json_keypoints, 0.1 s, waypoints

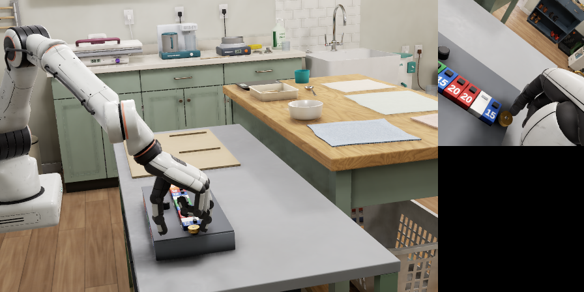R 497 -503 79, -6 1 -100, 100 -2 -6, 48, tips 22 19 176, 22 114 178, 9 62 105, -14 57 94, -30 55 85. Base. Camera 334 -1684 605, 20 94 -27, 97 -23 -5
{"arm": {"points": [504.4, -503.3, 199.0, 462.8, -502.0, 81.5, 530.7, -503.1, 77.1], "thumb": [21.6, 18.6, 176.3], "index": [21.6, 113.9, 178.0], "middle": [9.0, 62.0, 105.3], "ring": [-14.1, 57.3, 94.0], "little": [-30.0, 55.3, 84.8]}, "base": [0.0, 0.0, 0.000]}

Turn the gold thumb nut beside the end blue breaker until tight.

{"arm": {"points": [503.7, -497.5, 200.3, 463.0, -496.7, 82.5, 530.5, -497.8, 78.6], "index": [21.6, 113.9, 177.9], "middle": [9.0, 61.9, 105.4], "ring": [-14.1, 57.4, 94.1], "little": [-29.5, 55.4, 84.7]}, "base": [0.0, -0.3, 0.000]}
